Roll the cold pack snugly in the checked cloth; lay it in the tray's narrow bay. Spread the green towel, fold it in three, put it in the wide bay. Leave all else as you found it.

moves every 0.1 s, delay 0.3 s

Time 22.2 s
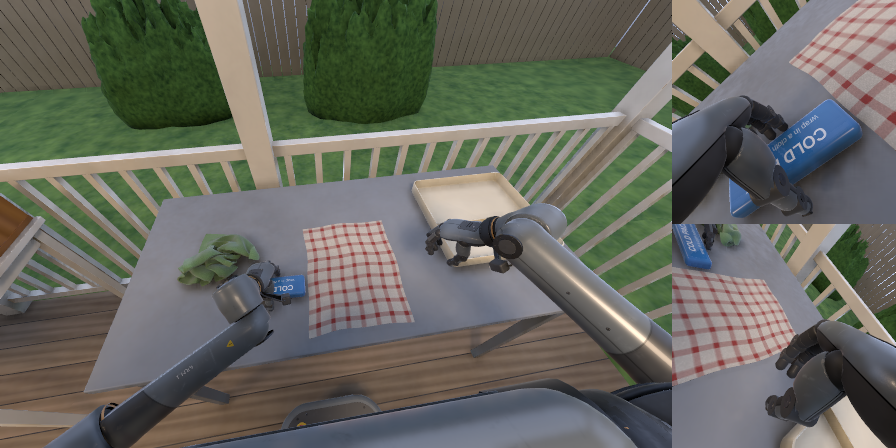C550 R569633337500600500431500573034t517522623i526572624m506572624r485572621e618590237 L454663326500600500509500400085t517504624i528402625m506403624r483402621e403610229 E492550

L500500500i500504500m500505500r500505500
Lt500497500i500504500m500505500r500505500
Lt500497500i500504500m500505500r500505500
Lt500497500i500499500m500499500r500505500
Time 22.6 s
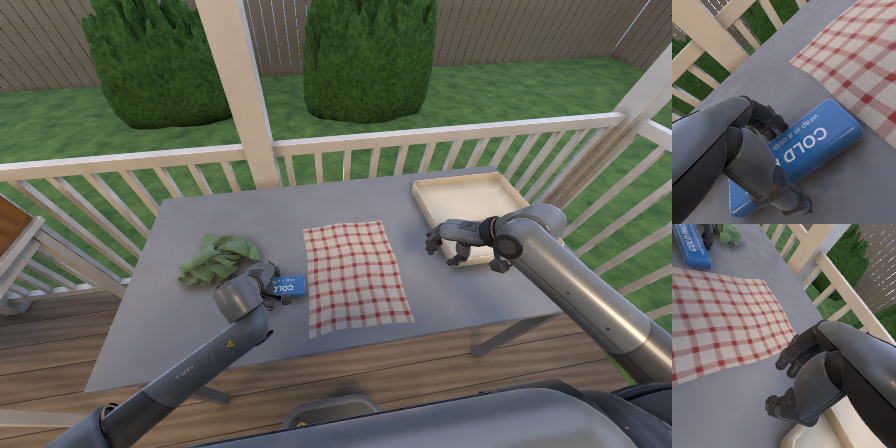C550 R569633337500600500431500573034t517522623i526572624m506572624r485572621e618590237 L454663326500600500509500400080t517501624i528405625m506405624r483405621e403610229 E492550

R500500500 Lt500497500m500498500r500505500
Lt500497500r500505500
Lt500497500r500499500
Lt500497500r500498500
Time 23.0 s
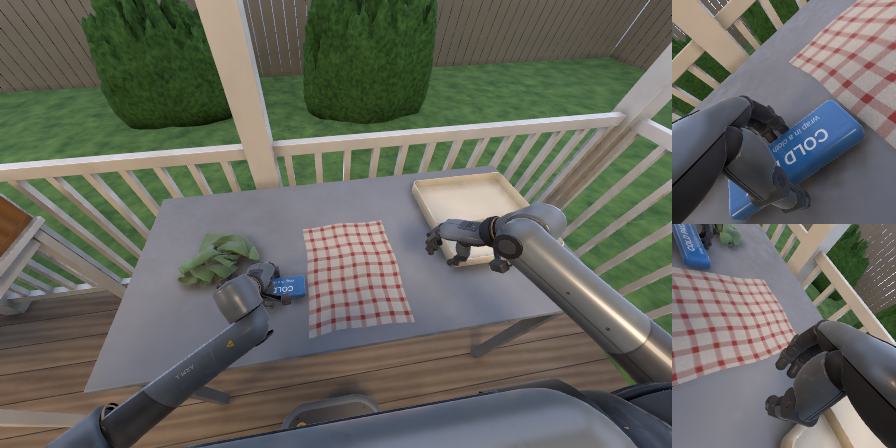C550 R569633337500600500431500573034t517522623i526572624m506572624r485572621e618590237 L454663326500600500509500400072t517497624i528408625m506410624r484411621e403610229 E492550

Lt500497500r500498500
Lt500497500i500499500
Lt500497500
Lt500497500
hold
Lt499497500i500499500
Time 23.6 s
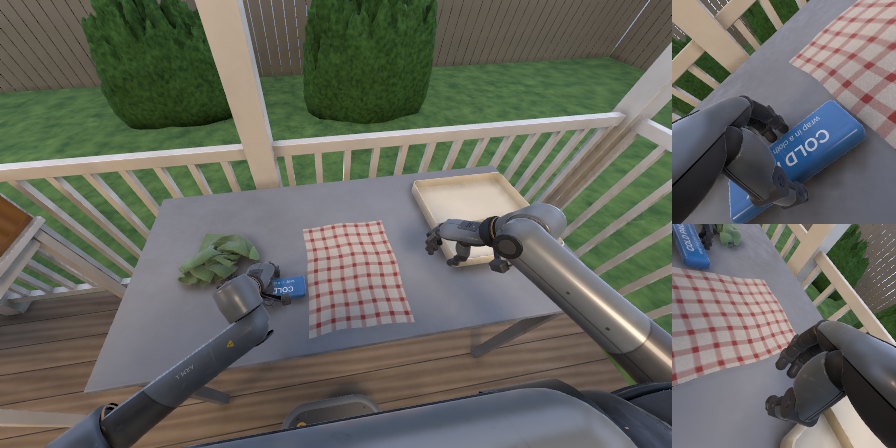C550 R569633337500600500431500573034t517522623i526572624m506572624r485572621e618590237 L454663326500600500509500400069t517492624i528406625m506408624r484412621e403610229 E492550

hold
Lt500498500
Lt500501500m500501500
Lt500496499i500503500m500502500
L500500500t501490499i500507501m500504500r500501500
Lt501485498i499509501m500505500
hold
Lt500486498i500508500m500506500r500503500
hold
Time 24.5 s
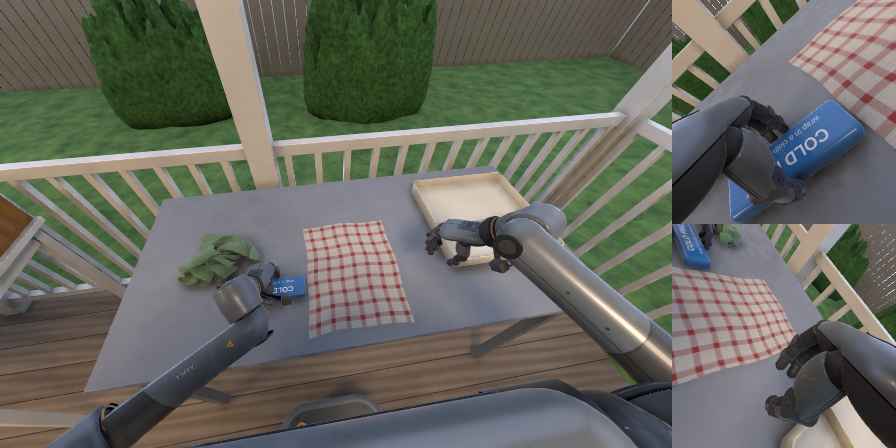C550 R569633337500600500431500573034t517522623i526572624m506572624r485572621e618590237 L454663326500600500509500400061t517486623i528408625m506410624r484412621e403610229 E492550

Lm500506500
Lt501486498r500503500
hold
hold
L500491500
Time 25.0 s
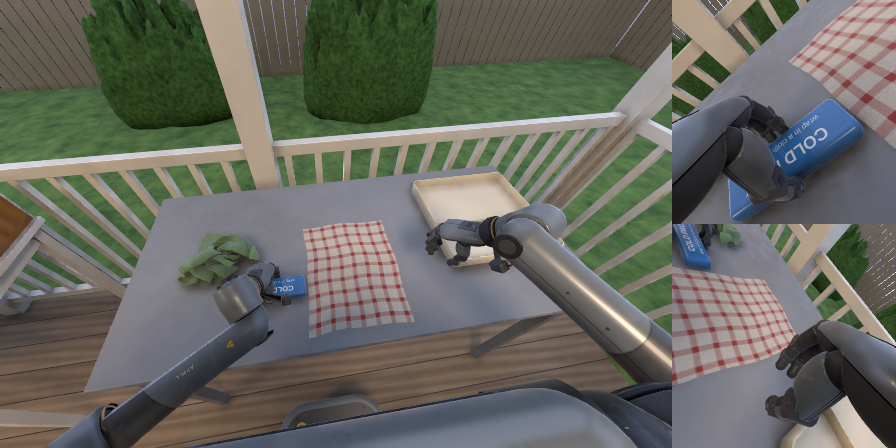C550 R569633337500600500431500573034t517522623i526572624m506572624r485572621e618590237 L454663326500600500509500400058t517485623i527410625m506411625r484412621e403610229 E492550

L501481500
L507469502
L516463503
L532472506501499500500e515508524
L546489509e527514530
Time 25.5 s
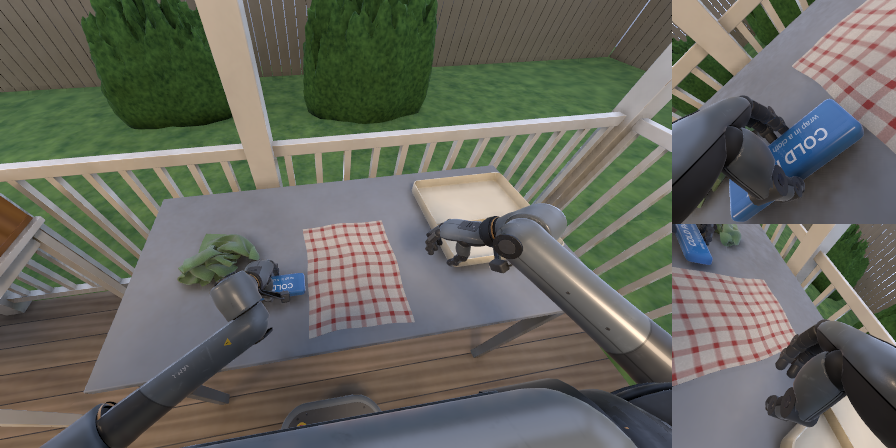C550 R570633337500600500431500573034t517522623i526572624m506572624r485572621e619590237 L455658326500600500510500400058t517485623i527410625m506411625r484412621e402610229 E492550

L553498511500499500500e536516532
L554500511500499500500e539513531
L554501510500499500500e540509529
L554502509500499500500e541506528
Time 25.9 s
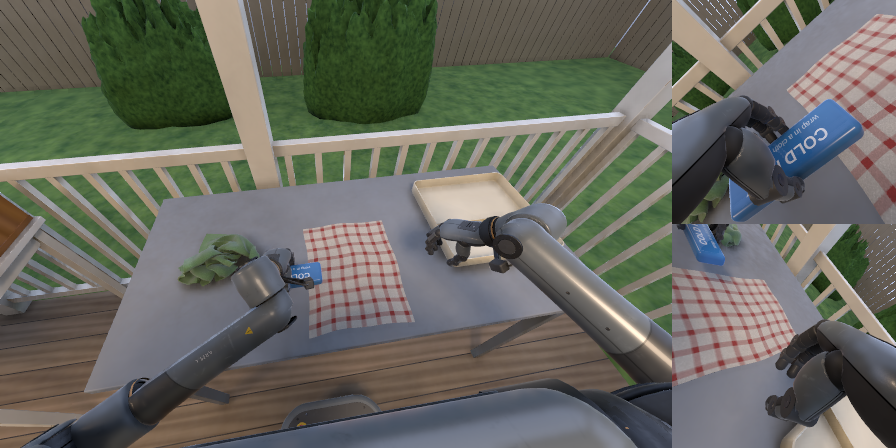C550 R569633337500600500431500573034t517522623i526572624m506572624r485572621e619590237 L473650330500600500511500401058t517485623i527410625m506411625r484412621e413615242 E492550

L554501510500499500500e542504526
L554502510500499500500e537497530
L552504509e532492532
L545508508501499499500e531492525
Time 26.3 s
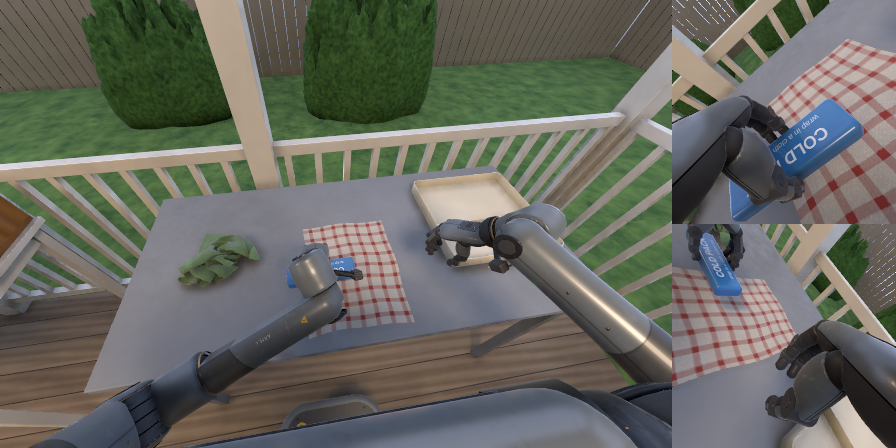C550 R569633337500600500431500573034t517522623i526572624m506572624r485572621e618590237 L493651334500600500513500401058t517485623i527410625m506411625r484412621e426618251 E492550

L530515505500499499500
L515521502
L504521501
L500518500t501489499i500505500m500504500r500502500
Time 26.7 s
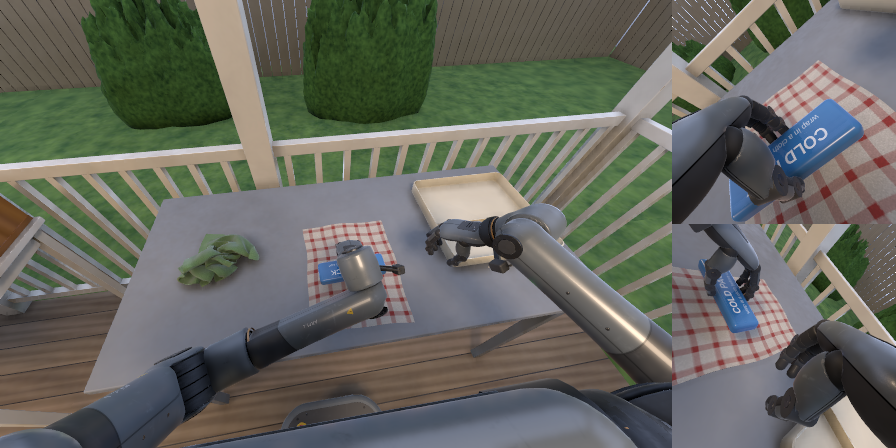C551 R569633337500600500431500573034t517522623i526572624m506572624r485572621e618590237 L514654338500600500514500401058t517485623i527410625m506411625r484412621e441616263 E492550

L499510500t500496500i500502500m500501500r500501500
Lt500501500i500499500m500499500r500499500
Lt500501500r500498500
L499499499t500501500i500498500m500498500r500498500
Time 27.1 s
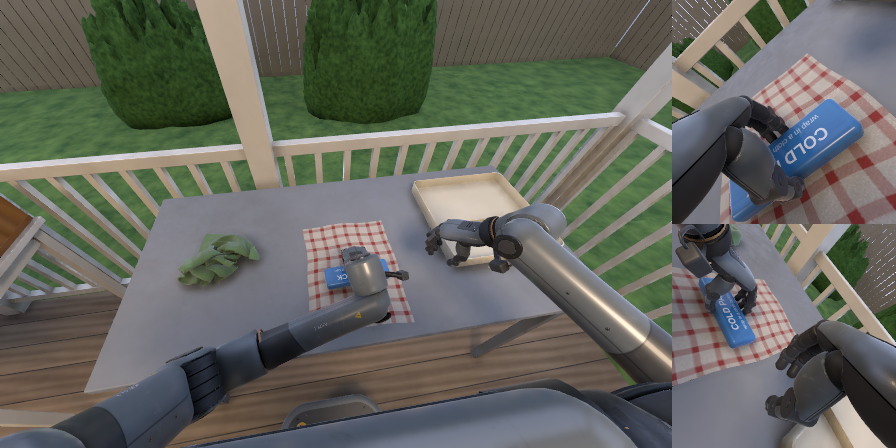C550 R569633337500600500431500573034t517522623i526572624m506572624r485572621e618590237 L516663339500600499515499401058t517485624i527410625m506411625r484412621e445616264 E492550

Lt500502500i500497500m500497500r500497500
Lt500507500i501494500m500494500r499494500
Lt500515500i501494501m500492500r499492500
Li501494500m500496500r500496500
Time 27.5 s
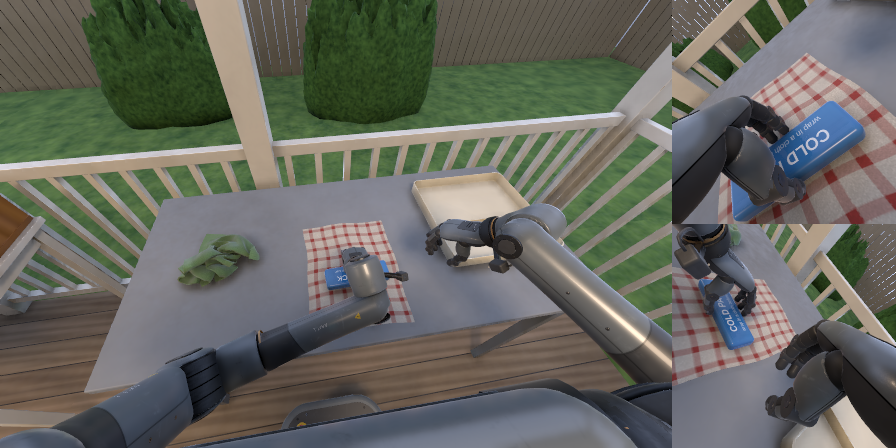C550 R569633337500600500431500573034t517522623i526572624m506572624r485572621e618590237 L516663339500600500515500401062t517487624i528408625m506409625r484410621e445616263 E492550

L500500500i500498500m500500499
Li500501500m500502500
Li500502499m500501500
Li500503499
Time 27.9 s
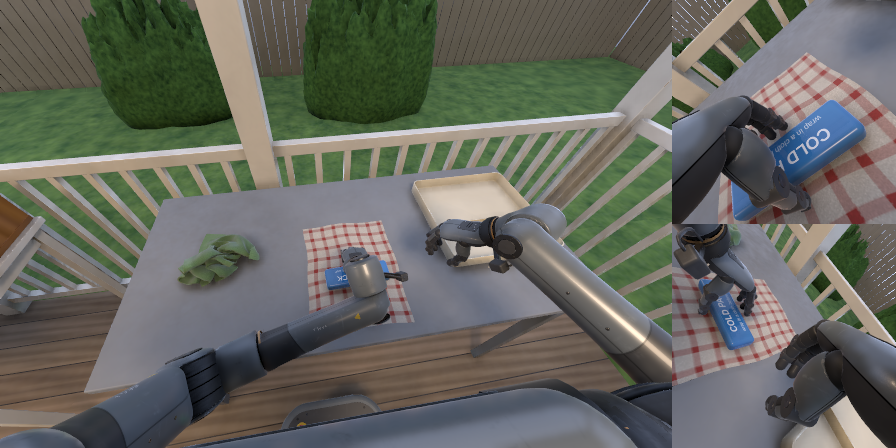C550 R569633337500600500431500573034t517522623i526572624m506572624r485572621e618590237 L516663339500600500515500401083t517501624i528400625m506403625r483404621e444616263 E492550

Li500502499
hold
hold
L500491500
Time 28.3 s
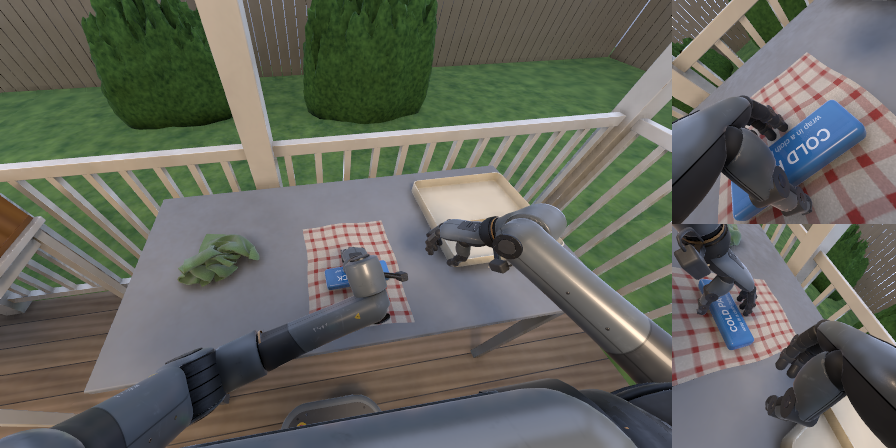C550 R569633337500600500431500573034t517522623i526572624m506572624r485572621e618590237 L516663339500600500515500401082t517502624i528404625m506404625r483404621e445616263 E492550

R498501499i500501500m500501500 L499483498t500498500i500503500m500503500r500503500
R492507494500503500500 L494477491500502500500t500497501m500501500
R484515487499507500500t500499500i500501500m500501500r500501500 L488477482500503500500t500492501i500505501m500502500r501506500
R474523479499510500500 L483488472500505500500t500497500i500505500m500504500e473505486
R467529473500512499500t500498500i500501500m500501500r500502500 L479502464500506500500t500497499i499508500m500508500r501507500
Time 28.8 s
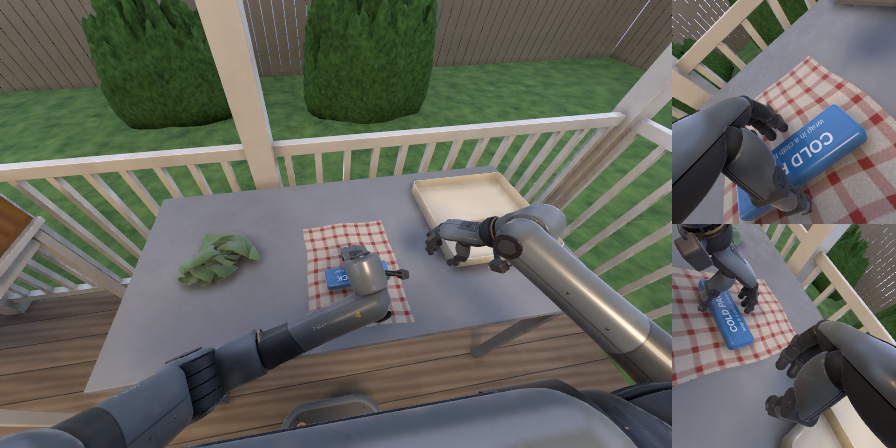C550 R569633337500600500431500573034t517522623i526572624m506572624r485572621e618590237 L516659339500600500514500401081t517502624i528405625m506405625r483405621e444616263 E492550

R464531472500514499500m500501500 L477509461499507500500t500493499i500504500m500511500
R464531472500514500500i500502500m500502500 L477510462499507500500t500491500i499506500m500506500r501507500
R466531473500514500500r500501500e460525469 L478510463499507500500t500489500m500505500
R469529475500513500500t500499500e458522470 L480509465499507500500t500491500i499506500m500505500r500505500
